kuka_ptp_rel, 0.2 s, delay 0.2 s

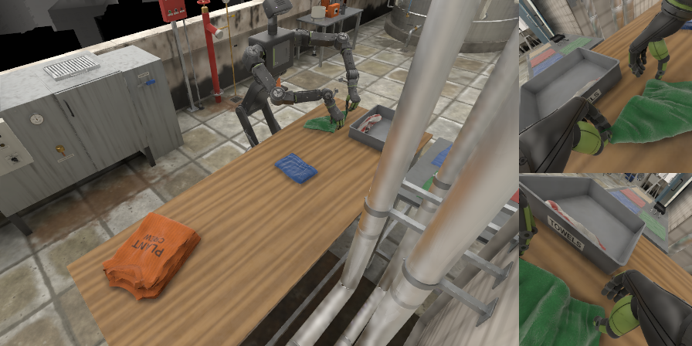R joints 59 12 -66 68 40 -69 46, 588 -9 58, -18 9 -98, 98 13 -17, 40, tips 15 20 125, 21 74 125, 4 74 125, -12 75 122, -27 77 109. L joints 86 44 -112 84 89 -31 27, 555 177 73, -17 -20 -96, -93 35 10, 0, tips 15 -43 122, 17 -58 126, 4 -55 125, -13 -50 122, -27 -52 110. Torso joints 462. Base. Camera 1379 -1432 1113, -53 50 -68, 70 71 -4

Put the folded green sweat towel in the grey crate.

R: PTP_REL {A1 -0.10, A2 -0.03, A3 -0.01, A4 -0.29, A5 -0.02, A6 0.27, A7 -0.15}
R: GRIP(38.2)
R: SET_index({index_x 0.0, index_y -1.1, index_z 0.0})
R: SET_ring({ring_x 0.0, ring_y -1.1, ring_z 0.0})
